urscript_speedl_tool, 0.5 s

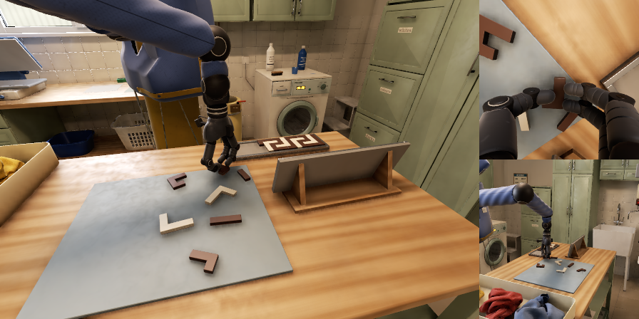R -67 396 616, 0 100 -1, 56 1 83, 12, tips 0 -18 159, 15 17 160, -15 17 160. Camera 430, -1 52 86, 100 1 0

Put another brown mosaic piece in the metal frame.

speedl(in_tool([-0.041, 0.186, -0.062, 0.00, 0.01, 0.69]), a=5)
rq_move(255)
set_thumb([0.000, 0.000, 0.000])
set_index([0.000, 0.000, 0.000])
set_middle([0.000, 0.000, 0.000])
